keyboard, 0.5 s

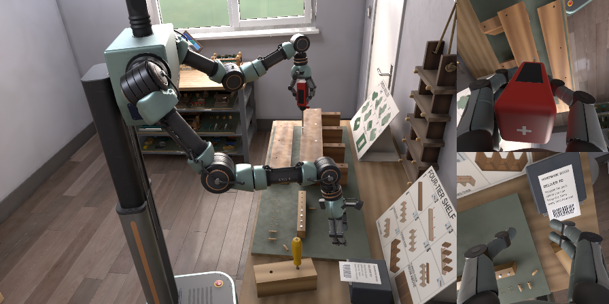R 282 832 842, 23 97 -11, -43 0 -90, 54, tips 0 -36 145, 12 35 146, -12 35 147. L 267 628 1486, 4 99 -9, -85 8 52, 35, tips 0 25 144, 12 -28 146, -12 -28 147. Base. Camera 1784, -5 51 86, 100 10 0

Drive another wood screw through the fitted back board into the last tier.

L> d21 r7 s118 i1 j1 x15
